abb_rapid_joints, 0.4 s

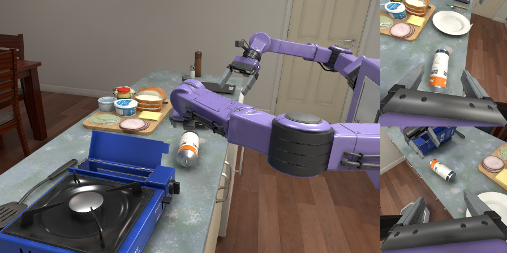R joints 133 88 57 113 100 72 -59, 497 -299 209, 38 59 -72, 86 -52 3, 94. L joints 92 25 85 76 112 54 -60, 599 -56 148, 10 -75 -65, -99 -13 0, 90. Torso joints 782. Camera 432 823 522, 17 -90 -39, -98 -21 5
T_ROB_R: MoveAbsJ [132.7,88.2,56.9,113.3,100.0,72.0,-59.3], vmax, fine, tool0;
T_ROB_R: g_MoveTo 94.0;
T_ROB_L: MoveAbsJ [92.2,24.9,84.5,76.1,111.8,53.9,-60.3], vmax, fine, tool0;
T_ROB_L: g_MoveTo 90.0;
Set_torso [782.1];

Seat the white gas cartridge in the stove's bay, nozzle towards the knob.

T_ROB_R: MoveAbsJ [132.7,88.1,56.9,113.3,100.0,72.0,-59.2], vmax, fine, tool0;
T_ROB_L: MoveAbsJ [97.5,11.8,73.8,69.3,101.4,54.5,-49.5], vmax, fine, tool0;
T_ROB_L: g_MoveTo 82.0;
